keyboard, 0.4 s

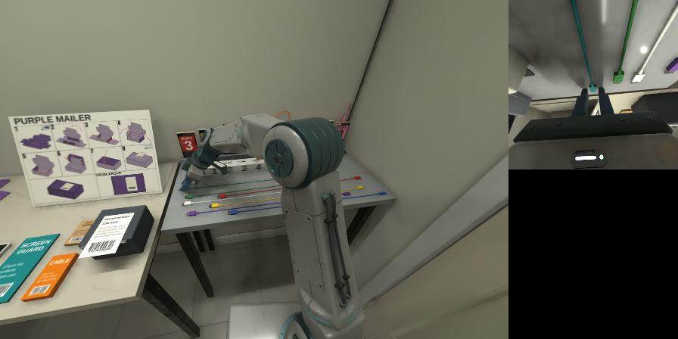R -264 441 469, -61 79 -8, 13 0 -99, 19. Head -2 38. Camera 464, 0 61 79, 100 0 0

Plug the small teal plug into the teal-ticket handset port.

> f5
